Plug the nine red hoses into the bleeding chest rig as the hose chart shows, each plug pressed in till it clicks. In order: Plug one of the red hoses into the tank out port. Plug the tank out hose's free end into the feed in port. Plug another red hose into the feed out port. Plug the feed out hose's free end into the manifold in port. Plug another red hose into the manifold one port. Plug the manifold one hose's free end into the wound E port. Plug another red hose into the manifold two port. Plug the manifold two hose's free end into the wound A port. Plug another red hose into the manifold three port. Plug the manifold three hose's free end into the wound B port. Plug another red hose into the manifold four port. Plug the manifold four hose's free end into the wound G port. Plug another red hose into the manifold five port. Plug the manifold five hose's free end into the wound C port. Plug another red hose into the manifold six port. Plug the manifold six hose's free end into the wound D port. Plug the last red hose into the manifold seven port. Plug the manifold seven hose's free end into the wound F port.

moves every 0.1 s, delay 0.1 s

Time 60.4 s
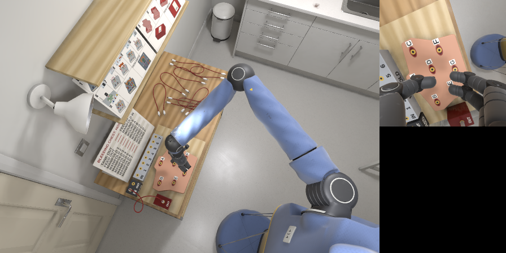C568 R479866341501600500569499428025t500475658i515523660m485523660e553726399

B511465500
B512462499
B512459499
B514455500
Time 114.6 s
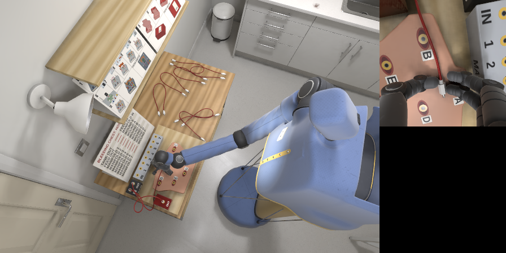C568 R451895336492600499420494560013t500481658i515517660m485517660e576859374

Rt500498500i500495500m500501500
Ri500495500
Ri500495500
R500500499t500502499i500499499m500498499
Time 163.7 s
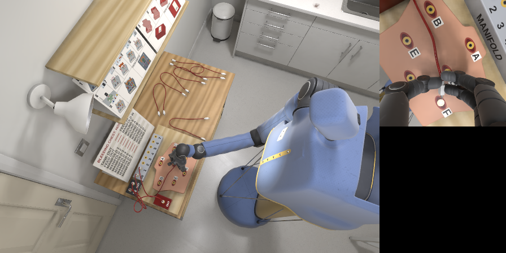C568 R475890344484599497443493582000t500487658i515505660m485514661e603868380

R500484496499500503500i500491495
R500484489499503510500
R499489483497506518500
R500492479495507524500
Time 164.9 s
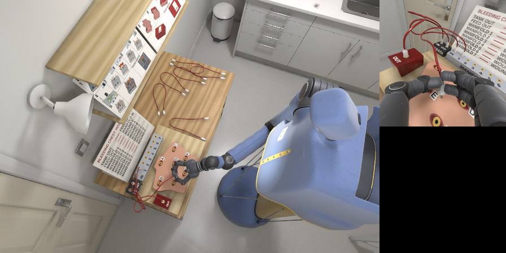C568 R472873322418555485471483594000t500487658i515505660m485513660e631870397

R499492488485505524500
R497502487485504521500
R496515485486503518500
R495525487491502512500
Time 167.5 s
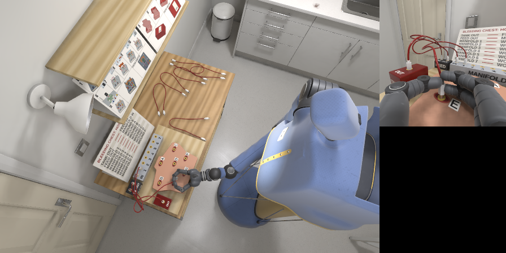C568 R469885314402510484484503599000t500487658i515505660m485513661e643870391

R498503499
R498503499
R498503499
R499504499
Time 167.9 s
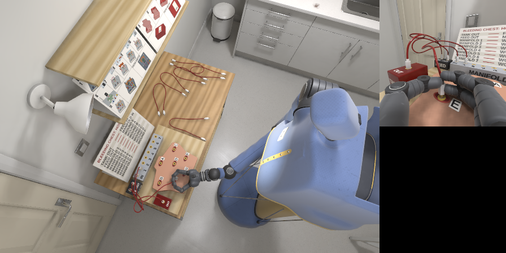C568 R468886314402510484484503599000t500487658i515505660m485513661e642871391

R501499499
R500498499
hold
hold
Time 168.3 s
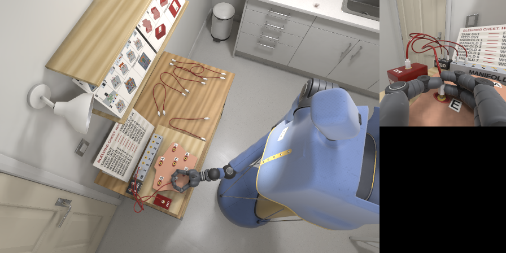C568 R468886314402510484484503599000t500487658i515505660m485513660e641871390

hold
hold
R500500498
R501502499
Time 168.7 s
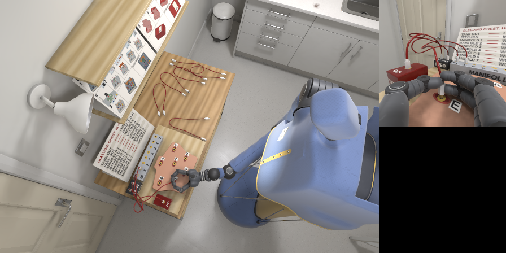C568 R468886314402510484484503599000t500487658i515505660m485513660e641871391

R503505499
R503507499
R502508499
R502509499
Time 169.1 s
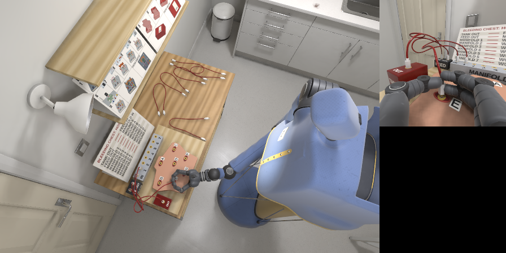C568 R468887314402510484484503599000t500487658i515505660m485513660e642871390

R503509499
R503510499
R503511499
hold
R504511500
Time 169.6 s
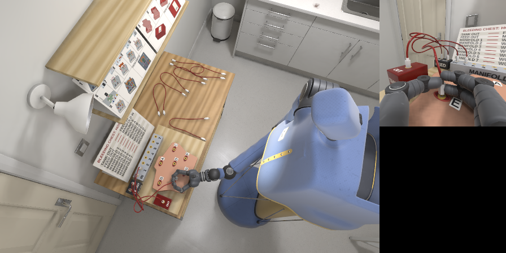C568 R468887314402509484484503599000t500487659i515505660m485513661e642871390

hold
R504512500
hold
R505511500
hold
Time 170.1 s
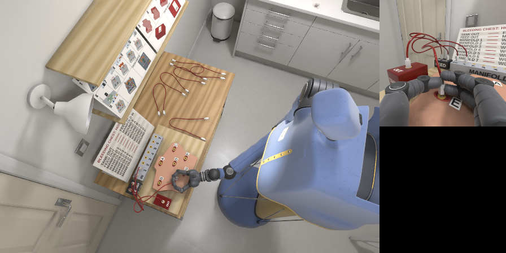C568 R468887314402509484484503599000t500487659i515505660m485513661e642871390

hold
hold
hold
R506512500
R507513501
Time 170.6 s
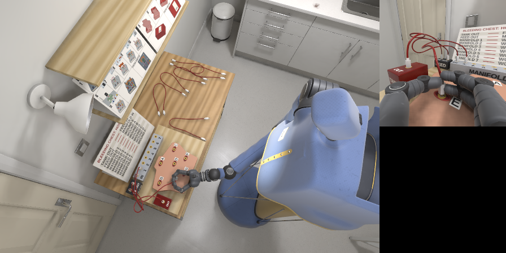C568 R469887314402509484484503599000t500487659i515504660m485513661e642871390

Ri500491494m500487494
R506512501
Rt500513492
R505513501m500487493
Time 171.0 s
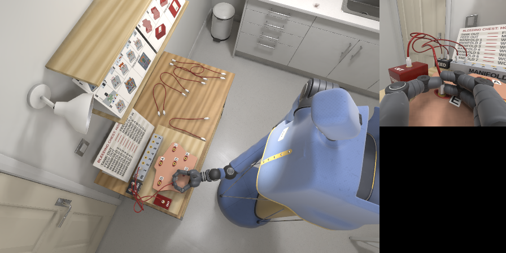C568 R470888314402509484484503599000t500487659i515504660m485513662e643871390

hold
R504511500
R504512500
R505513500
hold
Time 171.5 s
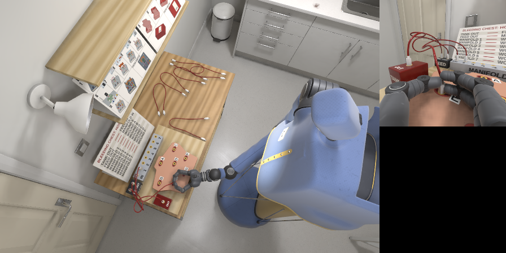C568 R470889314402508484484504599000t500487659i515504660m485513662e643870390

R505514501
hold
R506514501
hold
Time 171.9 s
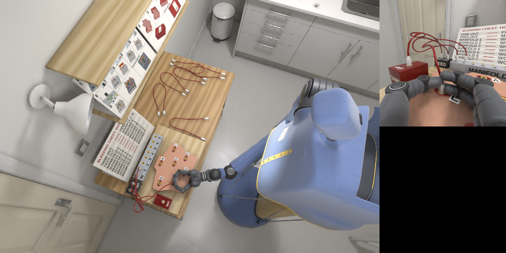C568 R470889314402508484484504599000t500487659i515504660m485513662e643870390

hold
R500500499501500499500
R501501499501500500500t500504495i500501497m500495495
Rt500491499i500517500m500509497
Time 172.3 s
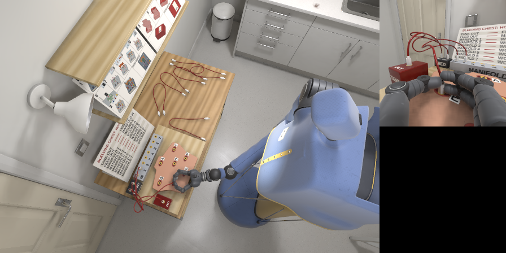C568 R470888314402508484484504599000t500487659i515504660m485513662e644871390

R502502499t500481500i500519500m500513498
Rt500480501i500521501m500516499
Rt500485501i500515500m500513500
R503498499t500495500i500509500m500510500
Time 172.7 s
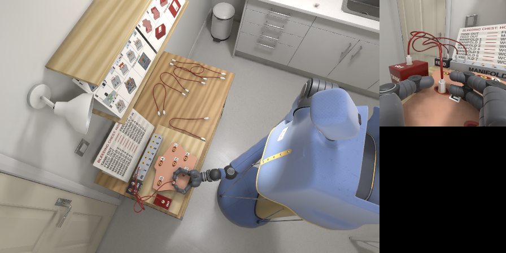C568 R470889314402508484484503599034t500469659i515525660m485526659e644871390

R507495501t500500499m500507501
R514488508501500498500t500502500m500502501
R517481516503500495500m500499500
R512470523507499491500m500498500e509495526
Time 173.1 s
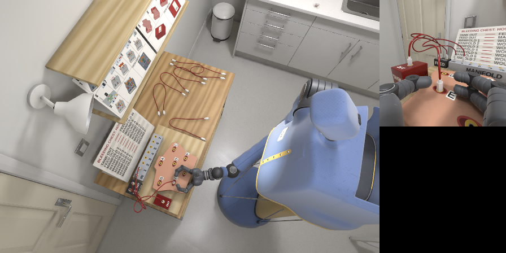C568 R474886317402511484484502599043t500467658i515531660m485534660e647870392

R506460528510498487500m500498500e498495532
R505453528510496486500
R508450528509495485500
R510455534507497484500
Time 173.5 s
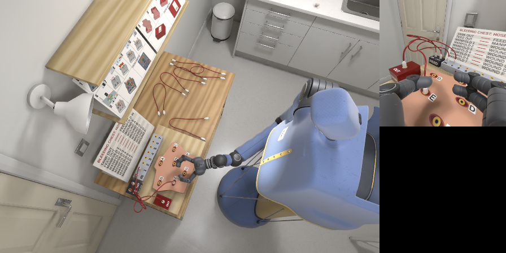C568 R478869329406531483479492598041t500467659i515531660m485532660e649868404

R511463542506501484500e485495527
R512474549504504484500
R513482552503506484500
R515491553502508485500e496494521
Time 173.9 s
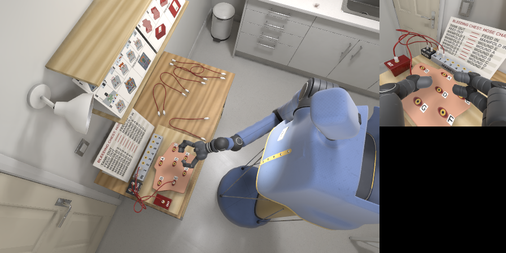C568 R484855349416553487479490597041t500467659i515531660m485531660e644866416

R516499553501510486500e502495514
R516507553501512487500e509498504
R516513552501513487500e513501493
R516518550500513488500
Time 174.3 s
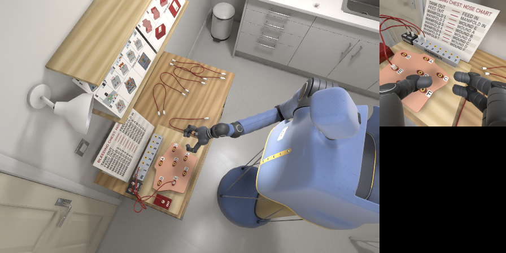C568 R491857373427569500492492599041t500467659i515531660m485531660e646864421

R516522549500513488500
R517525547501514488500
R517527548501513488500
R517530552501512486500
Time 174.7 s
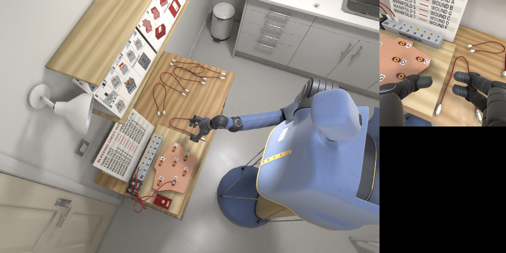C568 R499867395441580513510492599041t500467659i515531660m485531660e652865416

R520532542498511485500e503506479
R520530542499510485500e497504484
R521532538497509483500e492507474
R521531537495506481500e480508475
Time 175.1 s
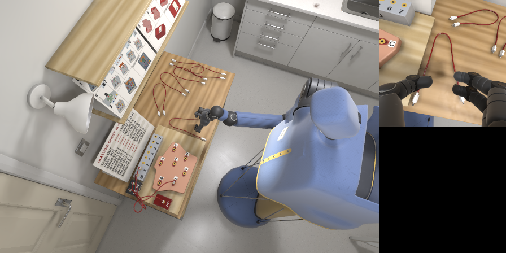C568 R508881415462591516522492597041t500467659i515531660m485531660e654867405

R521530534492504480500e473507475
R521526525492503483500e478504484
R520520517494502487500e486502493
R513514508497501492500
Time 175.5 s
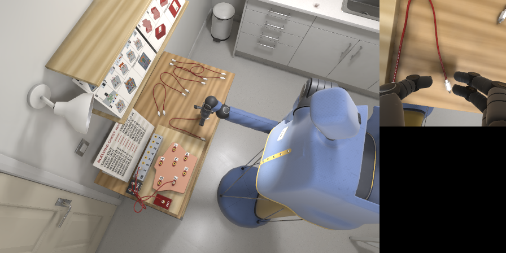C568 R517892427485599507525497597041t500467659i515531660m485531660e646870392

R505510502
R500505499
hold
hold
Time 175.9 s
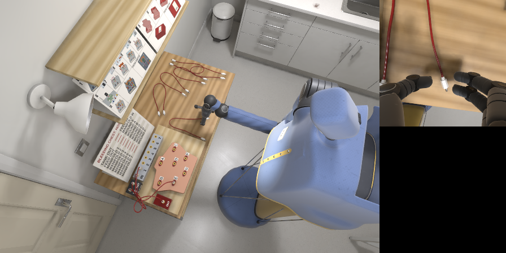C568 R520897429491600504526498597041t500467659i515531660m485531660e644870392

hold
R501502500500496499500t500505500i500495500m500495500
R502506500500491499500
R502510499500490500500i500495500m500495500
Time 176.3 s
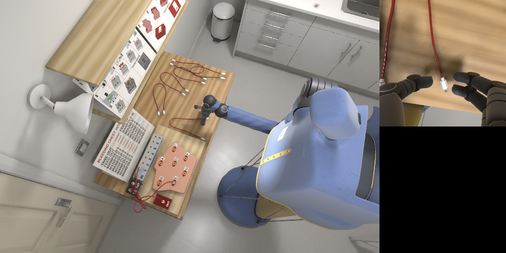C568 R520898430492600504522498598037t500470659i515529660m485529660e644870392

R502512499501492500500t500503500i500495500m500495500
R501510500501495500500i500495500m500495500
R501507499t500503500i500495500m500495500
R501504499t500503500i500495500m500495500
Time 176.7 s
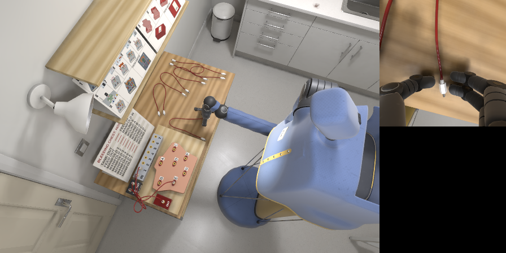C568 R521903430492600503511497599027t500474659i515523660m485523660e644871387

R501502499t500504500i500495500m500495500
Rt500504499i500495500m500495500
Rt500504499i500495500m500495500
Rt500504500i500495500m500495500
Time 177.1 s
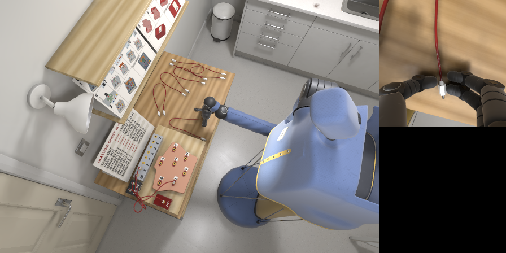C568 R521905430492600504512497599016t500478659i515517660m485517660e645871386

Rt500504500i500495500m500495500
Rt500504500i500495500m500495500
Rt500499500i500495500m500500499
Ri500495500m500501499
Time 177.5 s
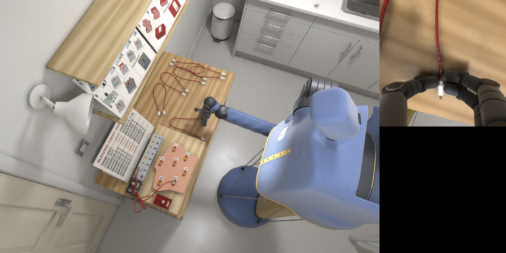C568 R521905430492600504512497599008t500482659i515511660m485513661e645871386

R500500499t500503499i500499500m500497499
Rt500508496i500497497m500493497
Rt500512494i500494496m500490496
R501497498t500512494i500493496m500489495
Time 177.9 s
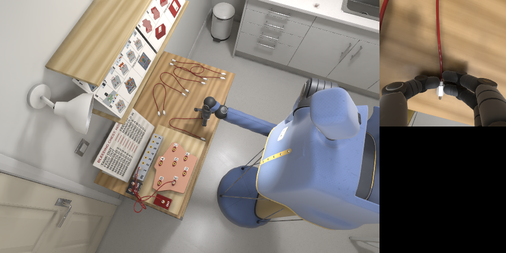C568 R521905430492600504512497599003t500484657i515507659m485512660e645871386

R501495498t500508497i500496498m500491497
R500493499t500505498i500498499m500493497
R500491499t500506498i500496499m500492497
R500490499t500507497i500496498
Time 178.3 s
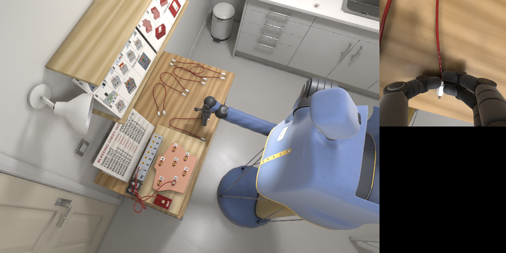C568 R521903430492600504512497599001t500486658i515507659m485511660e645871387

R500490499t500506497
R501493499t500507496i500495497m500491496
hold
Rt500508496i500494497
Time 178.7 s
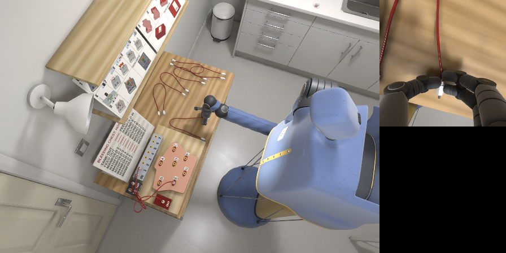C568 R521900430492600504511497599001t500486658i515507660m485511661e644871388

hold
Rt500509496m500490495
R500496499t500509495i500493496m500489494
R500493499
R498487498t500510494m500488494
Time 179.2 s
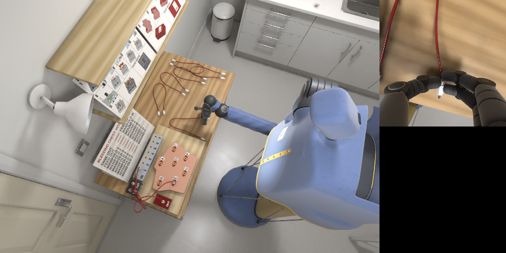C568 R521899430492600504512497599000t500486658i515506660m485511661e644871388

R495480496
R487473492501499500500t500511493i500492495m500487493
R477468488502498502500
R470465483504496505500
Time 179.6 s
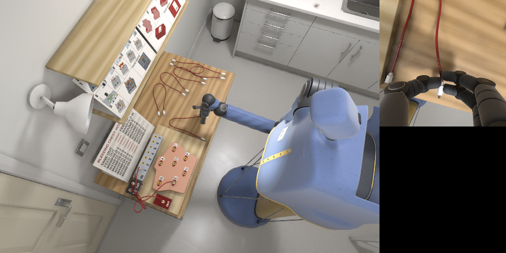C568 R518892428492600505511496599000t500486658i515506660m485511661e641870393

R466463480506494509500
R466464479508492515500
R468467479508491519500
R470469480508492521500
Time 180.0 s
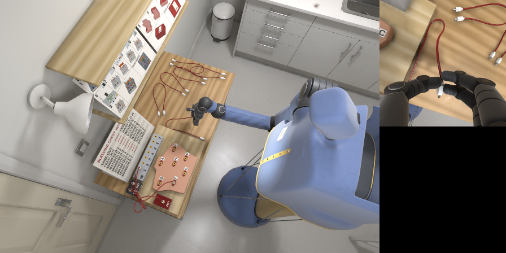C568 R501875420474596514502486599000t500486658i515506660m485511661e634869402

R469471480506494523500
R467472478503497525500
R467473476500500525500
R465474473497502523500
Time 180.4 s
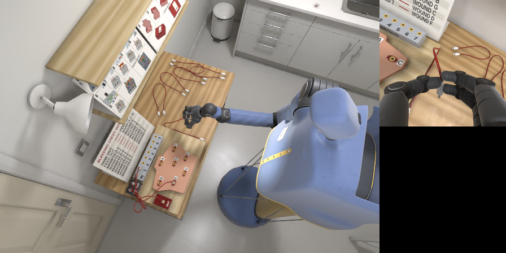C568 R486863411444581518502479598000t500486658i515506660m485511661e638868409

R464475469494504521500
R462476464491505516500
R461476461490506512500
R461477457489505509500e458503480
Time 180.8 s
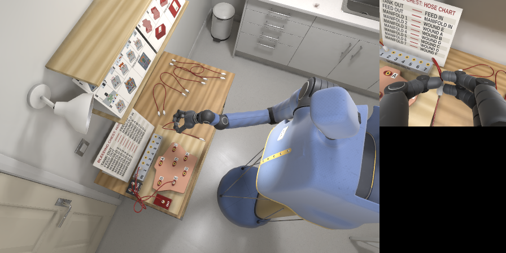C568 R470852398426566515513491599000t500486658i515506659m485511661e631866417

R462478458490503507500e465507462
R466480458490499509500e483511445
R467481460491497512500e497512436
R467484460493495514500e502511432
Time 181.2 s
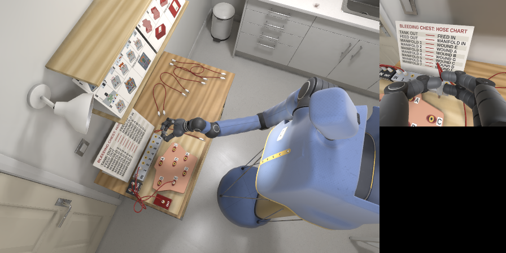C568 R453844381419558508516508598000t500486658i515506660m485511661e615867408

R465488459495492515500e499506446
R462494458497490514500e492502468
R462502458500489511500e485499483
R464513462505488509500e485499486
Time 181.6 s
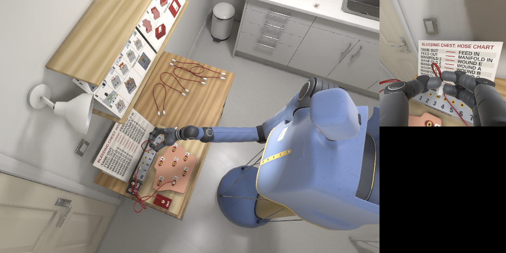C568 R436839363410542495502516599000t500486658i515506660m485511661e612869386

R467524465509488509500e487498496
R474537470511490511500
R480546477511492513500
R486552484508495512500e506501508
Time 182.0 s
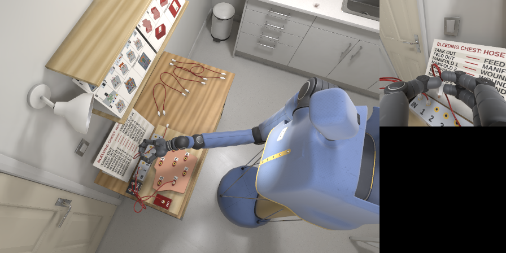C568 R422852348406531486486502599000t500486658i515506660m485511661e606869384

R490555489505498510500e505501503
R493549493502499506500e502500499
R495540497e499500499
R497526499
